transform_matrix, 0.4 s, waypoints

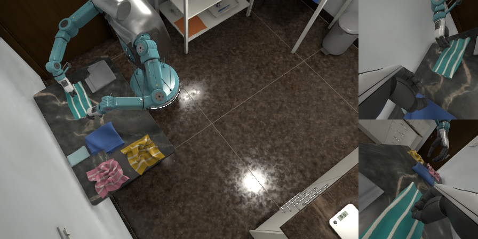R 603 47 819, 0 2 -100, 11 99 2, 0, tips 14 43 124, 22 51 126, 4 49 125. L 560 330 902, 8 -4 -100, -86 51 -8, 26, tips 15 -26 124, 21 -68 125, 4 -68 125. Base. Camera 483 1157 2409, -20 -31 -93, -81 59 -3
right matrix: -0.994 0.113 0.003 0.603 0.113 0.993 0.024 0.047 0.000 0.024 -1.000 0.819; gripper: 0.000; thumb: 0.014 0.043 0.124; index: 0.022 0.051 0.126; middle: 0.004 0.049 0.125
left matrix: -0.507 -0.859 0.075 0.560 -0.862 0.506 -0.038 0.330 -0.005 -0.084 -0.996 0.902; gripper: 0.026; thumb: 0.015 -0.026 0.124; index: 0.021 -0.068 0.125; middle: 0.004 -0.068 0.125
base: 0.000 0.000 0.000

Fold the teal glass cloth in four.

right matrix: -0.993 0.117 -0.001 0.604 0.117 0.993 0.023 0.050 0.004 0.023 -1.000 0.816; gripper: 0.017; thumb: 0.014 0.023 0.125; index: 0.023 0.071 0.128; middle: 0.004 0.070 0.127
left matrix: -0.507 -0.859 0.074 0.560 -0.862 0.506 -0.037 0.330 -0.006 -0.082 -0.997 0.902
